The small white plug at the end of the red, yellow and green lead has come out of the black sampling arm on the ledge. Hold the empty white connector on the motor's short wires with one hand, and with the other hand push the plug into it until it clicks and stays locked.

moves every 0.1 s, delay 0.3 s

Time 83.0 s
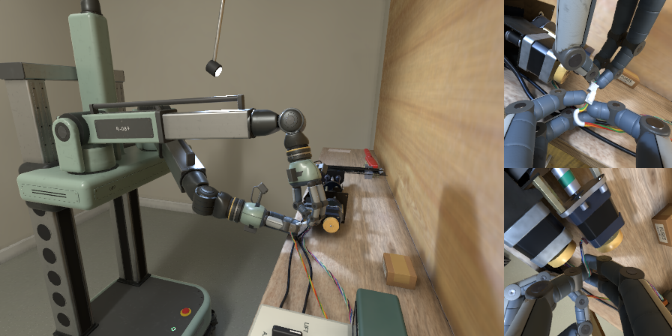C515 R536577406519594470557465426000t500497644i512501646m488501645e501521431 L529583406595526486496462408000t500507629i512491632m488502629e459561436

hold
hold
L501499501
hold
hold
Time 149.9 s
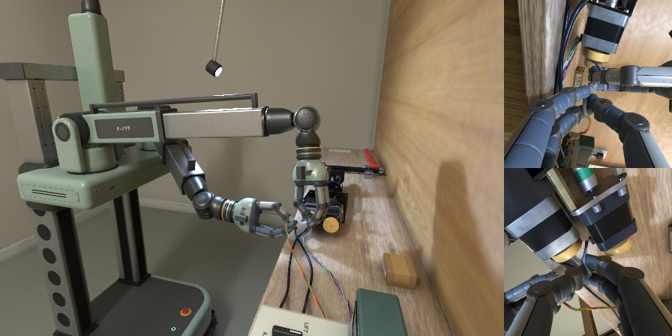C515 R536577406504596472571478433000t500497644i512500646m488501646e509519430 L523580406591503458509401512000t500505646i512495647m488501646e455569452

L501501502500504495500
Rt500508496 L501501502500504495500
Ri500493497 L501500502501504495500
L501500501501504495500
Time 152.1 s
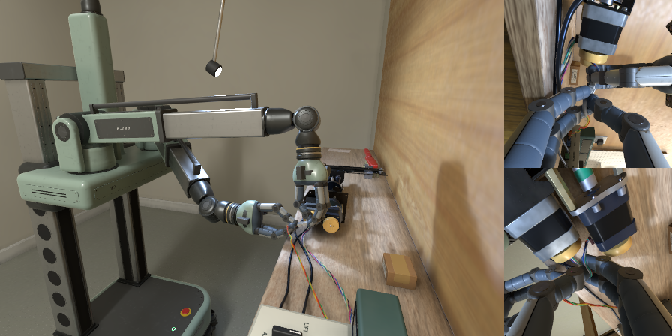C515 R536577406504596472571478433000t500499644i512499646m488502646e509519430 L524580407587494450500401511000t500505646i512495647m488501646e458574457

L502497500500500502500
R498499501 L502497500501500503500
L502497500
R497499501 L503497500501500503500t500495498
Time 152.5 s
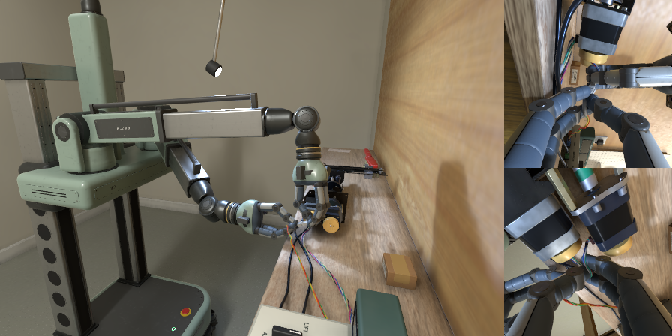C515 R536577406504596472571478433000t500499644i512499646m488502646e509519430 L524580407587495450501401511000t500505646i512495648m488500646e458573457

hold
hold
hold
hold
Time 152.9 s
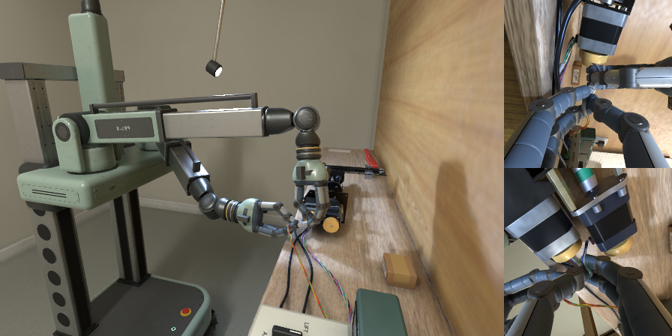C515 R536577406504596472571478433000t500499644i512499646m488502646e509519430 L524580407587498450504401510000t500505646i512495648m488500646e458571457

L503498500
hold
L504497499
hold
hold
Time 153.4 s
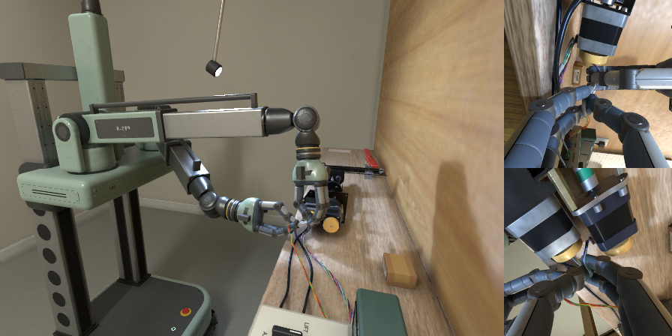C515 R536577406504596472571478433000t500499644i512499646m488502646e509519430 L524580407587500450505401510000t500504646i512495648m488500646e458571457

R497500501
hold
hold
hold
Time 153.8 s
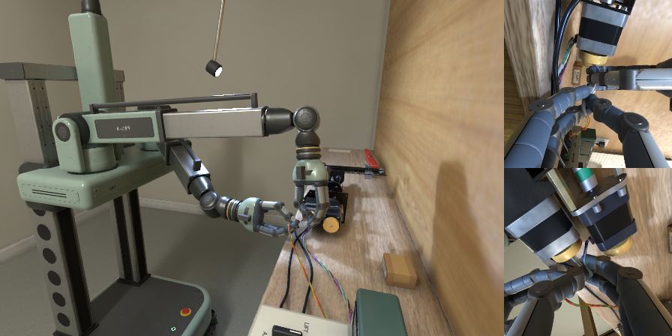C515 R536577406504596472571478433000t500499644i512499646m488502646e509519430 L524580407587500450505401509000t500504646i512494648m488500647e459571457

hold
L502498500
L501498500
R498499501 L500499500
L500499501
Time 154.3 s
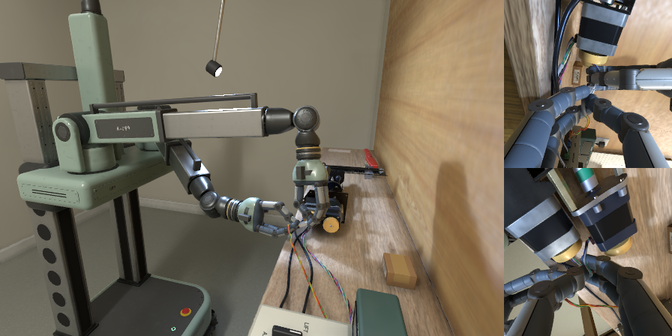C515 R536577406504596472571478433000t500499644i512499646m488502646e509519430 L524580407587500450505401509000t500504646i512494648m488500647e459571457

L499499501
L498500501
R499499500 L498500500
R500498500 L498500500
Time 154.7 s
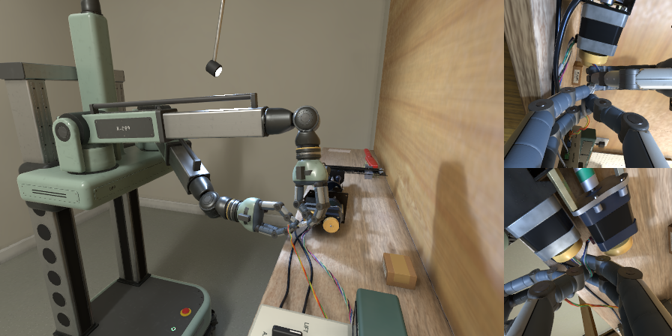C515 R536577406504596472571478433000t500499644i512499646m488502646e509519430 L524580407587500450505401510000t500504646i512494648m488500647e458571457

R500498500 Lt500496498i500506498
hold
Rt500514491i500487493m500487493
Rt500508495i500492496m500491496
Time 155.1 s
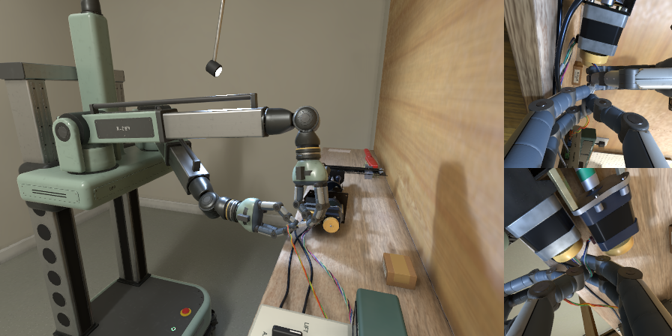C515 R536577406504596472571478433000t500499644i512499646m488502646e509519430 L524580407587499450505401510000t500504646i512494648m488500646e458571457

Rt500507496i500493496m500492497
Lm500502499
hold
L499499500
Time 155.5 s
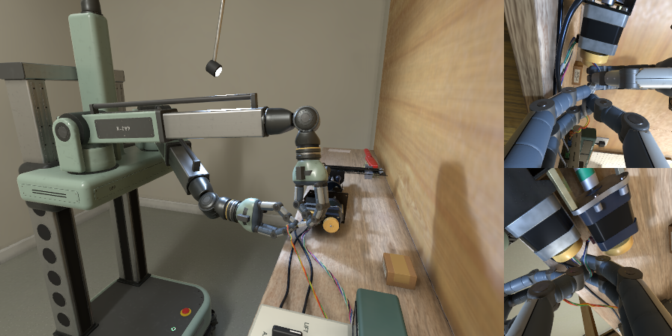C515 R536577406504596472571478433000t500498644i512500646m488502646e509519430 L524580407587499450505401510000t500505646i512495648m488500646e458571457

hold
R501498500 L498499501
L498500501
L497500501
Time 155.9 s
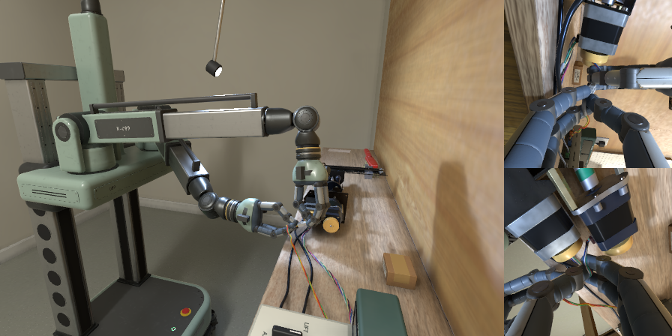C515 R536577406504596472571478433000t500498644i512500646m488501646e509519430 L523580407587499450505401510000t500505646i512495648m488500646e458571457

R501498501t500511495i500491496m500491496
Rt500513493i500489494m500490494
Rt500515491i500487493m500488493
Rt500518490i500486492m500486492 Li500504498
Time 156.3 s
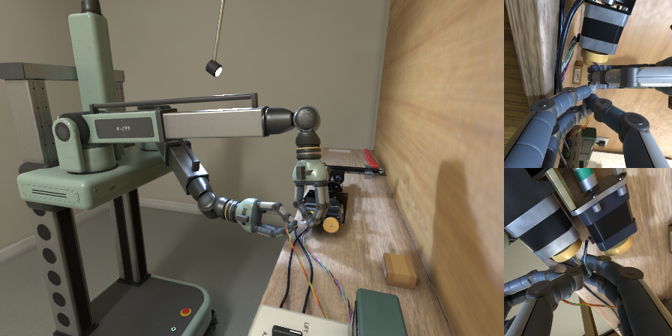C515 R536577406504596472571478433000t500497644i512500646m488501646e509519430 L523580407587499450505401510000t500505646i512496648m488500646e458571457

Rt500519488i500484491m500484491 Lt500494498m500503499
Rt500520488 Lt500494497
Ri500484491 Li500503498
hold
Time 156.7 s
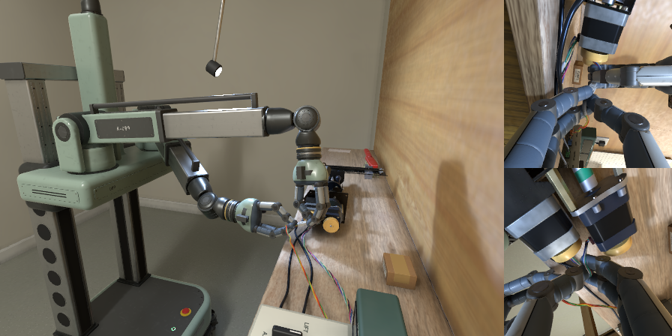C515 R536577406504596472571478433000t500498644i512499646m488501646e509519430 L523580407587499450505401510000t500505646i512497647m488500646e457571457

R500498500 L500499500t500498498i500499499m500498499
L501498500t500505499i500493500m500491500
Lt500510500i500488501m500488500
L501497501t500510500i500488500m500486500
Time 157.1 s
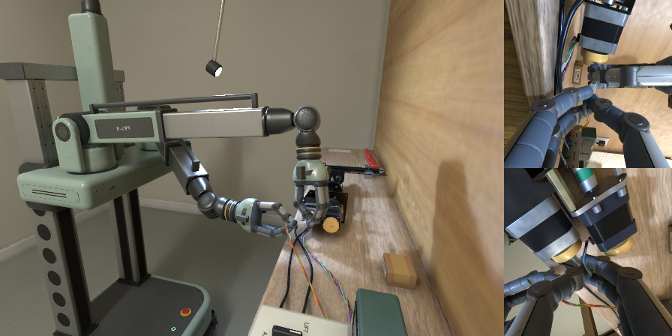C515 R536577406504596472571478433000t500498644i512499646m488501646e509519430 L523580407587499450505401510000t500505646i512498646m488501646e457571457

R499499501t500515491i500488493m500487493 L500498502i500489500m500488500
Rt500509495i500493496m500492496 L500498503i500495500m500494500
Rt500508496i500494497m500493497 L499499505i500499500m500499500
L498500507
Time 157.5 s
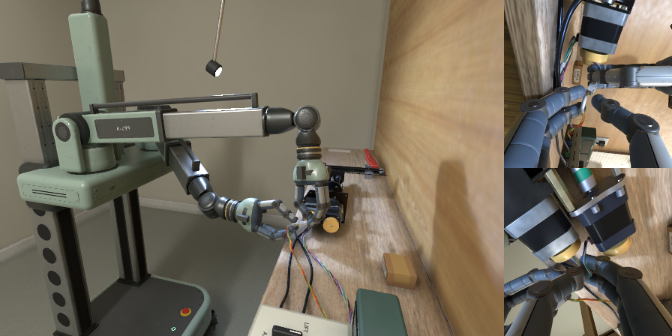C515 R536577406504596472571478433000t500498644i512499646m488501646e509519430 L523580407587500450505401510009t500514645i512487646m488488646e458571457

L496500509
Rt500509495i500492496 L495500511
Rm500492496 L493500511
Rt500510495 L491501512m500501500
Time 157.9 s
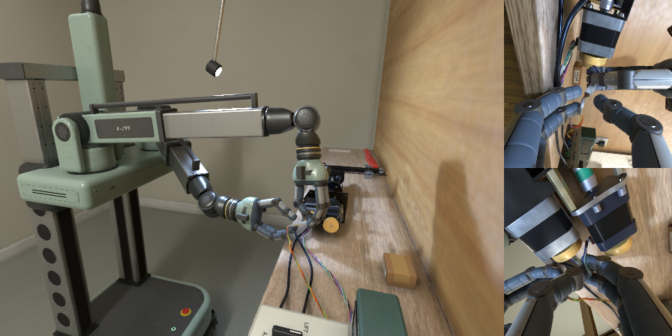C515 R536577406504596472571478433000t500498644i512500646m488501646e509519430 L523580409587500450505401509014t500516645i512485646m488485646e457571458

Rt500508496i500493496m500493497 L488500512
L486499512
Rt500509495i500492496 L490498508
Rm500492496
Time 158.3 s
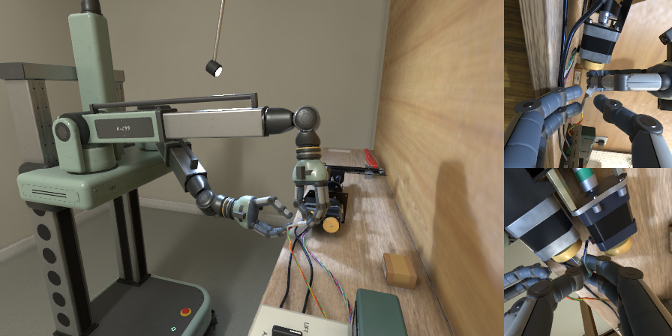C515 R536577406504596472571478433000t500498644i512500646m488501646e509519430 L520580412587500450505401510013t500516645i512485646m488485646e455571462

Rt500510495i500491496 L499499501
Rm500491496
Rt500511494i500491495
Ri500490495m500490495 L499499502
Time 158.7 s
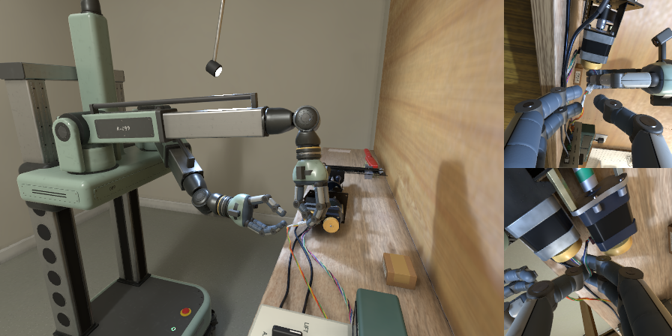C515 R536577406504596472571478433000t500498644i512500646m488501646e509519430 L517580415587500450505401510013t500516645i512485646m488486646e452571465

R499500500501501499500t500512494 L494497506
R497502500502503497500 L488495511
R496505500503505495500t500513493i500489494 L481492517
R496506500504506494500m500489494 L477490523
R497507498505506494500t500514492 L477488530
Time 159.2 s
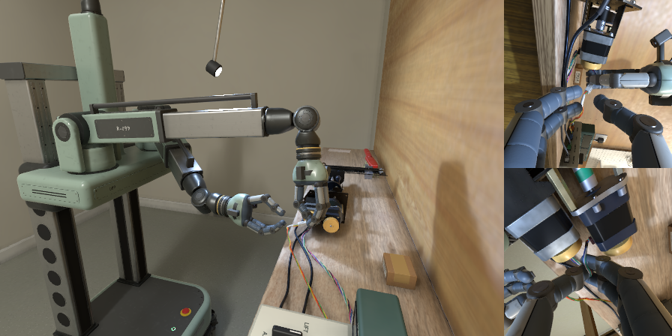C515 R536577406504596473570478432000t500498644i512500646m488501646e509519430 L516580416587500450505401510013t500516645i512485646m488486646e451570465

R498507497505505494500i500489494m500488494 L479487536
R499507496506504495500i500488494 L481485540
R502507496506503496500t500515492 L483485540
R504507495506502497500t500515491i500488493m500487493 L486488533
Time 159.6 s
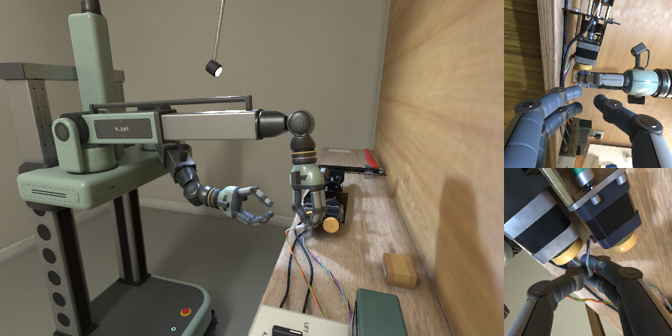C515 R535579405509597477564477427000t500498644i512499646m488501646e506521427 L509576424587500450505401510013t500516645i512485646m488486646e445567473

R506506495505500498500t500516491 L491492523
R507505495504499499500i500487493m500486493 L496495512
R507504496504498500500t500514492i500489494m500488494
R507503496503498501500t500508496i500494497m500493497 L500499501
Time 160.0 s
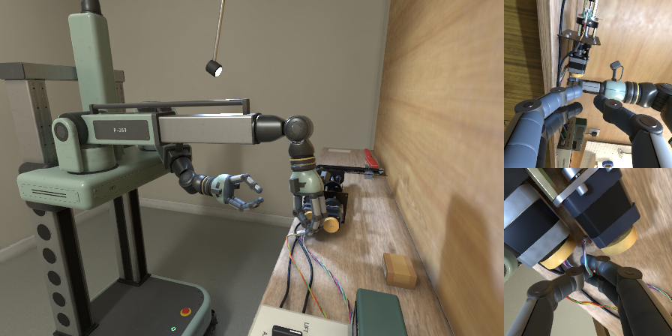C515 R535582404513598484560479423000t500498644i512499646m488501646e504523423 L503572437587500450505401509013t500516645i512485646m488486646e438562486

R505502497503498501500
R503501498
R501501499501499500500
hold
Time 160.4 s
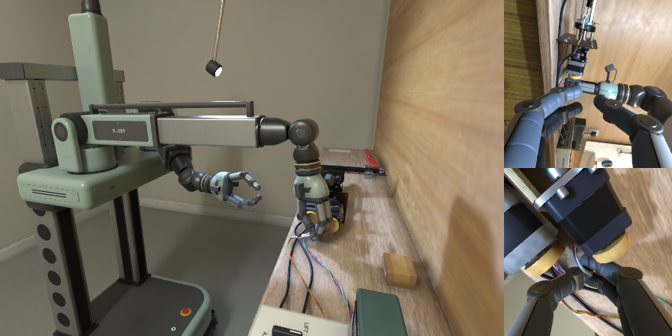C515 R538584403513598489562483423000t500498644i512499646m488501646e506524419 L502571439587500450505401510013t500516645i512485646m488486646e437561489

hold
R500499500
hold
hold
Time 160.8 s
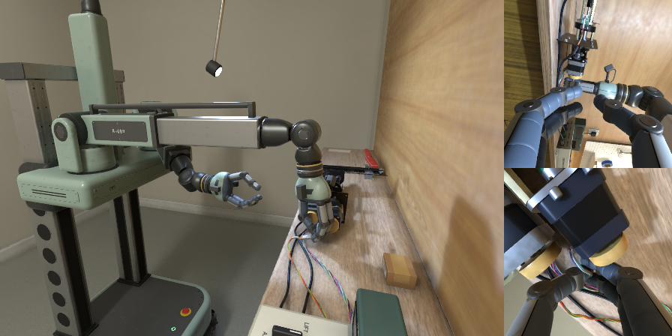C515 R539584402513599490563484424000t500498644i512500646m488501646e507525417 L502571439587500450505401510013t500516645i512485646m488486646e437561489

hold
hold
hold
hold
hold
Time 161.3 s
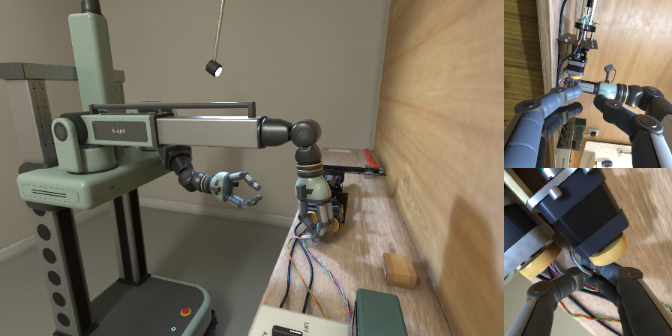C515 R539584402513599490563484424000t500498644i512500646m488501646e507524417 L502571439587500450505401510013t500516645i512485646m488486646e437561489

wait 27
Rt500507496i500494497m500494497
Rt500499499i500502499m500501499
Rt500489501i500513500m500511500
Rt500484502i500516501m500514501
Rt500481503m500517502
Rt500489501i500509501
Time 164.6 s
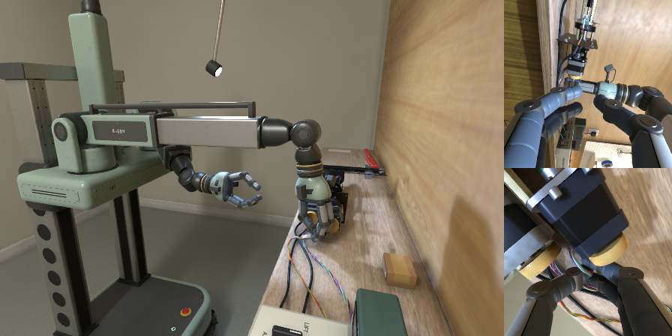C515 R539584402513599490563484424000t500498643i512501646m488501645e507524417 L502571439587500450505401510013t500516645i512485646m488486646e437561489

Rt500497500m500505500
Rm500501500
hold
R500498501
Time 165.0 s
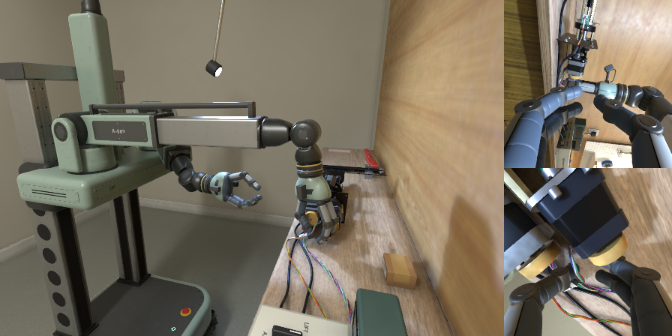C515 R539584402513599490563484424019t500480645i512516647m488517647e507524417 L502571439587500450505401510013t500516645i512485646m488486646e437561489

R500497501
hold
R500497500
R500498500
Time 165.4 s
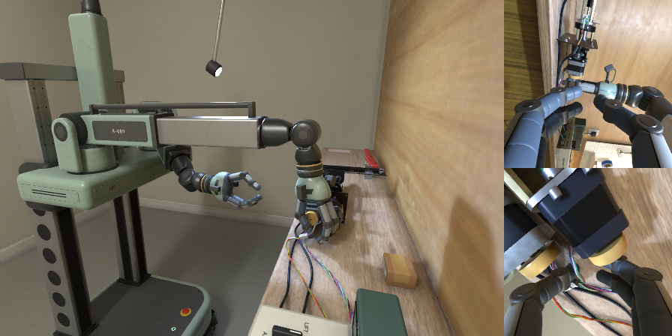C515 R539584402513599490563484424019t500481645i512517647m488518647e507524417 L502571439587500450505401510013t500516645i512485646m488486646e437561489

hold
hold
R498498501
R497497502
R496496503
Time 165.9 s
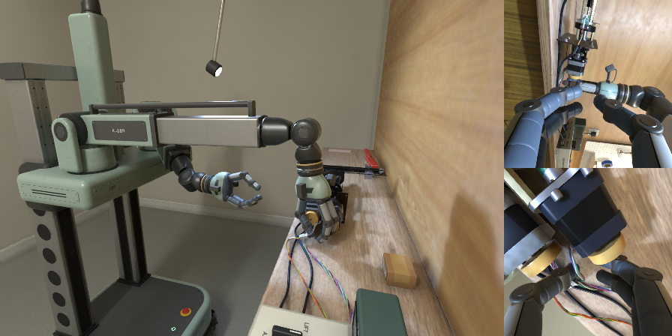C515 R539584402513599490563484424019t500481645i512517647m488518647e507524417 L502571439587500450505401510013t500516645i512485646m488486646e437561489

R496495503
R497492503
R497490502
R498487501
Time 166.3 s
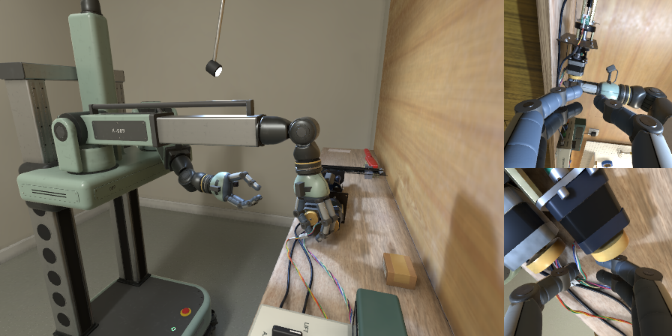C515 R538583403513599490563484424019t500481645i512517647m488518647e506523418 L502571439587500450505401510013t500516645i512485646m488486646e437561489

R499484500
R499481498
R497477497
R493473495
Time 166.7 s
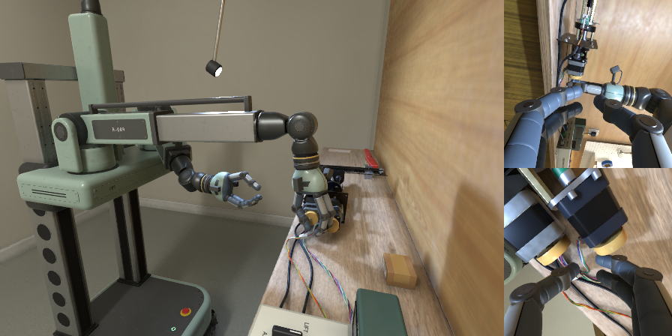C515 R537579403513599490563484424019t500481645i512517647m488518647e505521418 L502571439587500450505401510013t500516645i512485646m488486646e437561489

R487468494
R478465493
R470462492
R464462492
